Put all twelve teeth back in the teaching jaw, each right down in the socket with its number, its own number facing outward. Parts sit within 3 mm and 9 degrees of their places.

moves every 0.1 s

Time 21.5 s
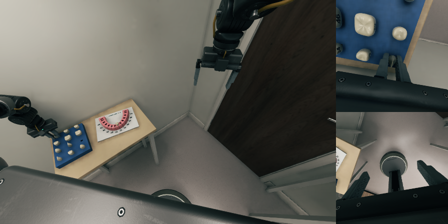C550 R542570340500600500598500481110e569476281 L329664337500600500418500442017e353563290

L500498500
L500492500
L500483500
L501471500500501500500
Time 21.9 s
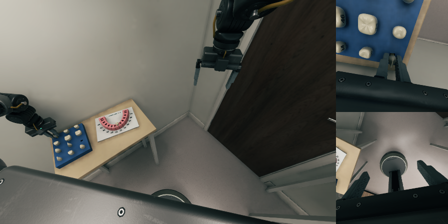C550 R542570340500600500598500481110e569476281 L329662337500600500418500442016e353561289

L503463500500504500500
L508460501500513500500
L514464502500524500500
L522474505500537500500
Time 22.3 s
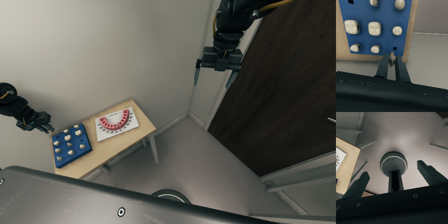C550 R542570340500600500598500481110e569476281 L331648337500600501411500455016e350555284

L527486506500546500500e498491497
L530495507500551500500e500494501
L531499507500553500500e501495504
L532500507499553500500
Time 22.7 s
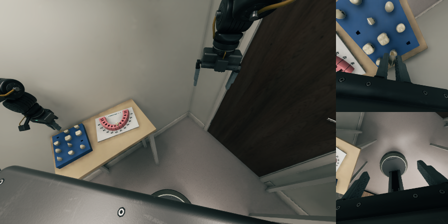C550 R542571340500600500598500481110e569476281 L342645340500600500401500517016e349553284

L531500507500553500500
L532500507500553499500
L532500507500554499500
L531500507500554500500
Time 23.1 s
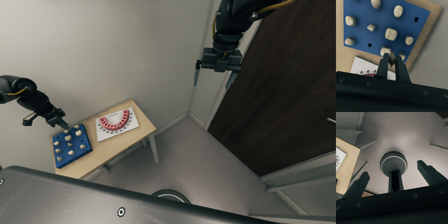C550 R542571340500600500598500481110e569476281 L355645343501600500442500582016e351553286

L531500507500554500500
L531500507500553500500e505496513
L531499507500553500500
L531499507500554500500
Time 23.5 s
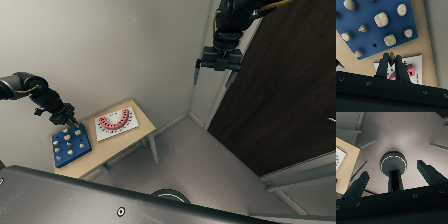C550 R542570340500600500598500481110e569476281 L367644345500600500509500600016e353551291

L532499506500554500500
L531500506500554500500
L531500507500553500500
L531500507500554499500
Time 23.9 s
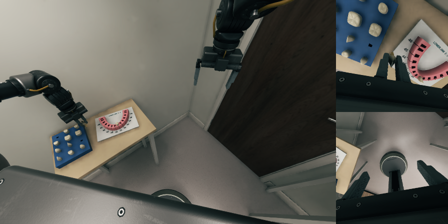C550 R542570340500600500598500481110e569476281 L377644347500600500565501576016e356551296

L532500507500553499500e511495517
L531499507500554500500
L531499507500553500500
L531500507500554500500
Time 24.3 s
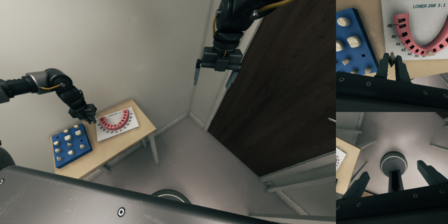C550 R542570340500600500598500481110e569476281 L390644350500600500600500508016e361550303

L531500507500554499500
L531500507500554500500
L531499507500553500500e516494520
L532499507500553500500e517494520
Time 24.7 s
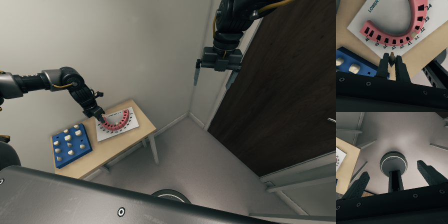C550 R542570340500600500598500481110e569476281 L401645352499600500586500449016e367549310

L531500507500552499500e519493519
L528505506500548500500
L523508506500541500500
L515515503500528500500
